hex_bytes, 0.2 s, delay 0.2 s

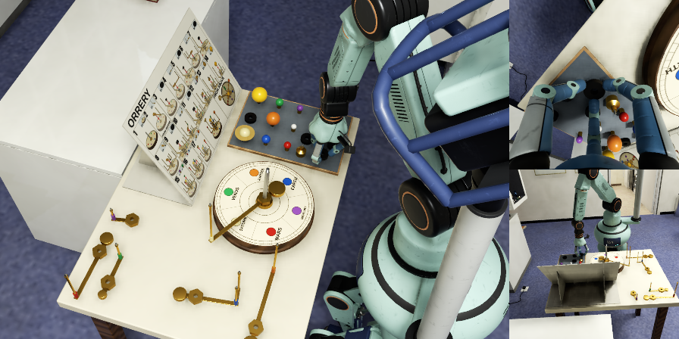R 233 1220 920, 0 100 0, -100 0 -1, 29, tips 0 -23 146, 20 12 145, -19 11 145. Base. Camera 1265, 4 82 58, 100 -4 0

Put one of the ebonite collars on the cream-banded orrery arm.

86585F674800800800E59800800800800800800800800800800800800
